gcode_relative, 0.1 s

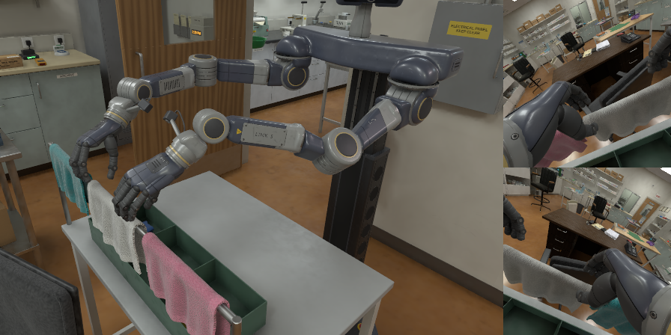R 783 -204 341, 20 26 -94, 98 0 21, 43, tips 15 18 125, 21 75 126, 4 76 125, -12 76 122, -28 78 109. L 780 -22 343, 20 -26 -94, -98 0 -21, 43, tips 15 -18 124, 21 -76 126, 4 -76 125, -12 -77 121, -27 -78 109. Base. Camera 1069 623 794, -62 -63 -46, -73 68 4

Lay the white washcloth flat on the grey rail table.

T1 G91 G1 X1.3 Y-0.1 Z-5.2 A0.0 B0.0 C0.0 S43.0
T2 G91 G1 X0.8 Y0.2 Z-5.1 A0.0 B0.0 C0.0 S42.5
